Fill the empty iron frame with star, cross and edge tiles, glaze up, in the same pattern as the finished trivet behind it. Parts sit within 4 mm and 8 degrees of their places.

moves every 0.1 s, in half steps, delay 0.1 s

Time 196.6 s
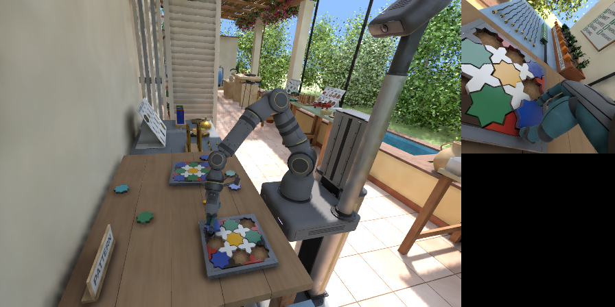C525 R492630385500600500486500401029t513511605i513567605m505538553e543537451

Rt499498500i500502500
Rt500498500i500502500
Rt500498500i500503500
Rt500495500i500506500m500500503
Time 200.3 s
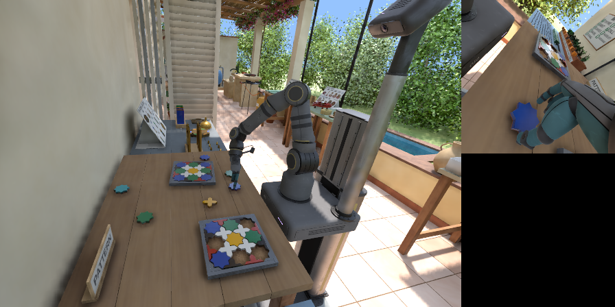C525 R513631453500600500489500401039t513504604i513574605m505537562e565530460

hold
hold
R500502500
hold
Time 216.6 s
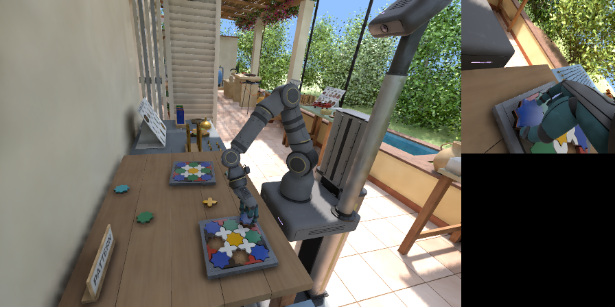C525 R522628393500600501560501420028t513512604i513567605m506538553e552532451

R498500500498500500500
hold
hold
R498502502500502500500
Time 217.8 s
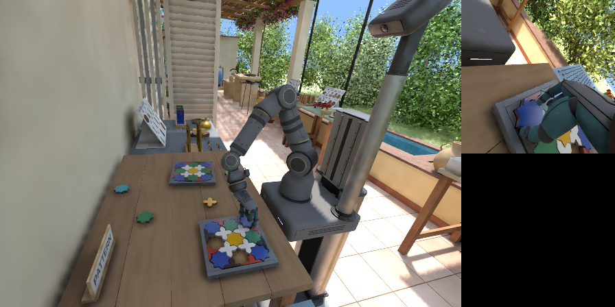C525 R522630393500600500559500420028t513512604i513567605m506538553e549534452

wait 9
Rt501508499
hold
hold
hold
hold
Rt501505500i500495500
Rt500501500i500499500
Rt500499500i500501500
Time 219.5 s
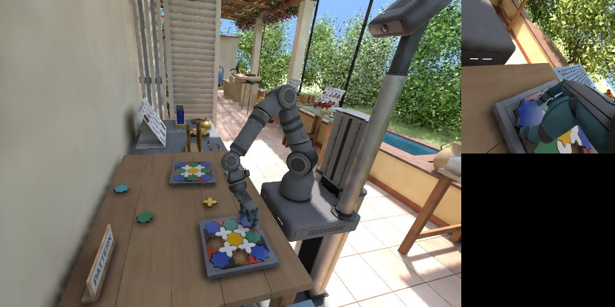C525 R522630393500600500559500420028t513511604i513567605m506538553e549534452

Rt500499500i500502500
Rt500498500i500502500
Rt500497500i500503500
Rt500494500i500507500m500499503
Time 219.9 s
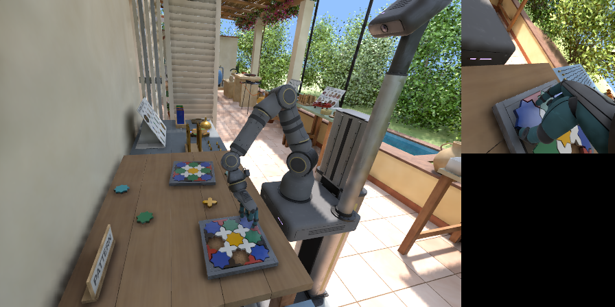C525 R522630393500600500559500420031t513509604i513569605m506538553e549534452

Ri500507500m500499506
Ri500506499m500498506
Ri500501500m500500505
R498494500i500499500m500500504
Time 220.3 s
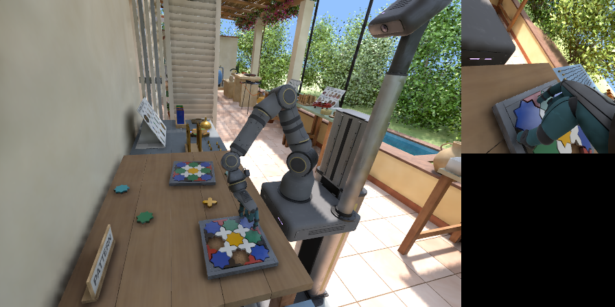C525 R522630393500600500559500420039t513504604i513576605m506536558e549534452

R498480500
R498470508500504500500
R495472528500508500500m500501501
R492480554500516500500
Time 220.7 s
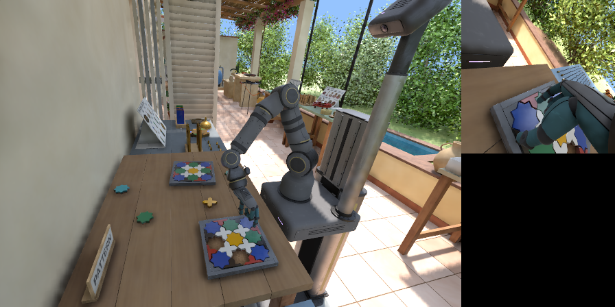C525 R522627393500600500559500419039t513504604i513575605m506536561e551533451

R485488584500524500500
R483492608500532500500
R478496625500536500500
R478498633500540500500
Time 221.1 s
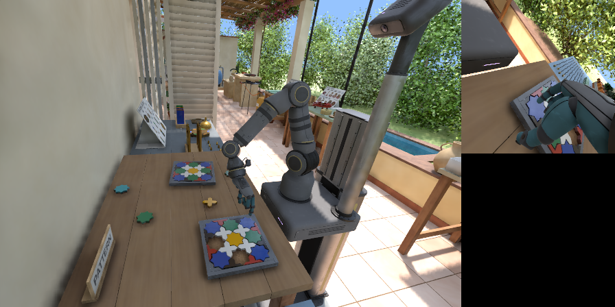C525 R520625407500600500547500412040t513504604i513575605m506537562e560529450

R478498637500540500500
R478498639502542500500
R478500641502542498500
R476500641502542498500
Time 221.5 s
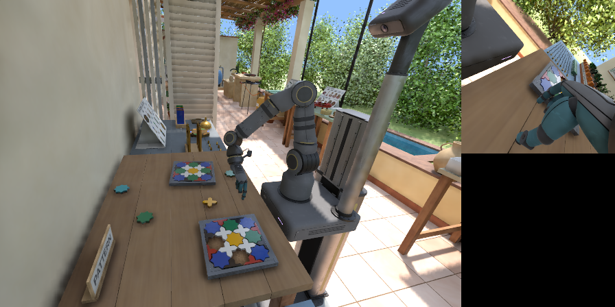C525 R516625429499600500525500403040t513504604i513575605m506537562e566528449

R476500641500542498500e502512560
R476500641500540500500e504516566
R478500641502542500500e506520568
R478502639502540500500e504522564
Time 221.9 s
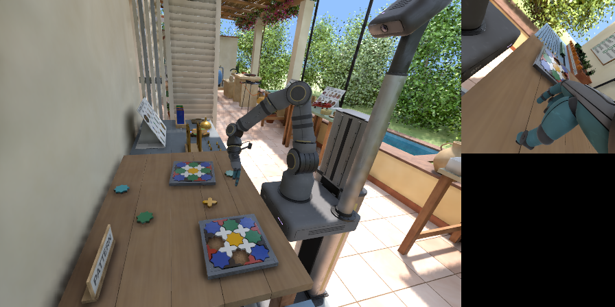C525 R512625452500600499502499400040t513504604i513575605m506537562e566529457

R478504633502540500500e502524562
R480508619502536500500
R483510598502530500500
R488508572502522500500
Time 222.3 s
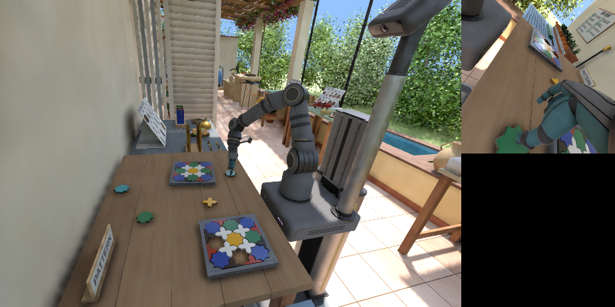C525 R509625474500600499479499402040t513504604i513575605m506537562e567533468

R493504540
R495502518
hold
hold
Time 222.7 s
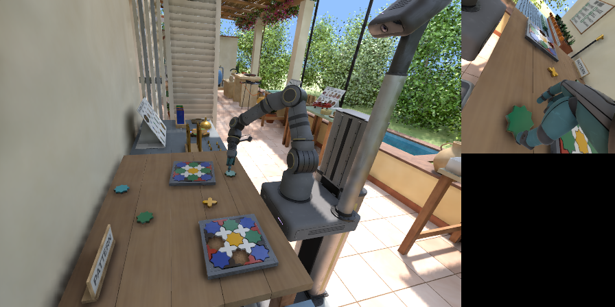C525 R508626481500600500472500404040t513504604i513575605m506537562e567535472

hold
R498512498
R498526498
R498538498
R500540500
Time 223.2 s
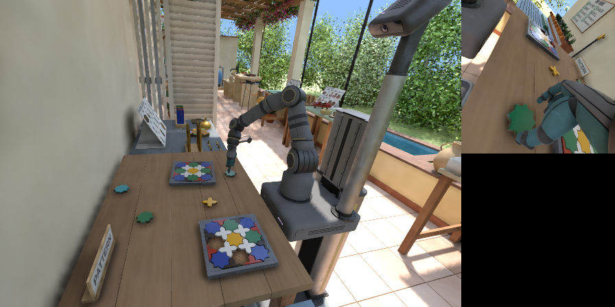C525 R508629481500600500472500404040t513504604i513575605m506537562e566536473

R500534500
R500526500
hold
R498506498
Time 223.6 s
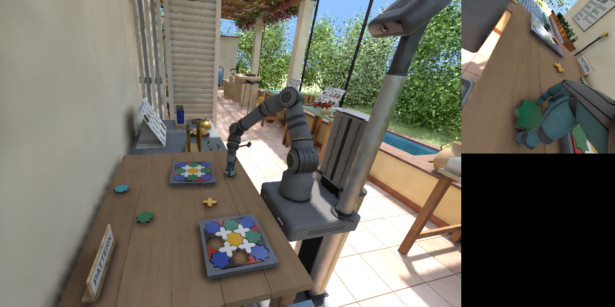C525 R508634481500600500472500404040t513504604i513575605m506537562e565538477

hold
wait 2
Rt500503500i500497500
Rt500505500i500495500
Ri500495500
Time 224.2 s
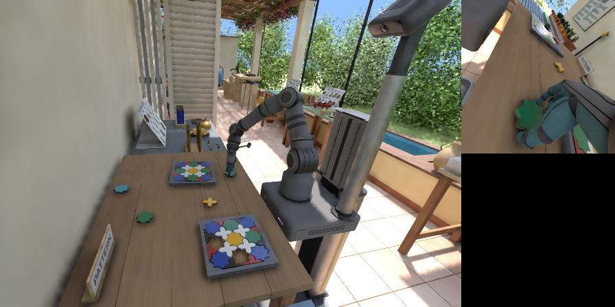C525 R508635481500600500472500404038t513505604i513574605m506537562e565539477

Rt499504500i500495500
Rt499504500i500495500
Rt500504500i500495500
Rt500504500i500495500
Rt500503500i500497500
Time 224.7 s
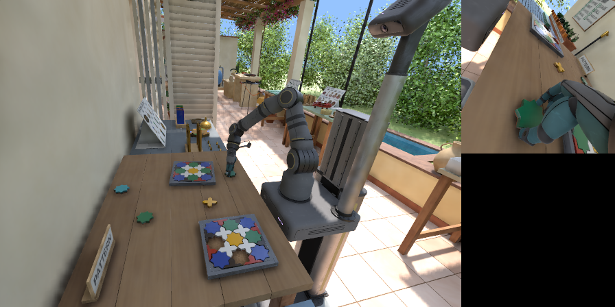C525 R508635481500600500472500404030t513510604i513567605m506537562e565539477

Rt500507500i500493500m500500498
Rt501508499i501492499m500500497
R500498500t501509499i501491499
R500486500t500509499m500500497
R500470498
R499458480m500500497
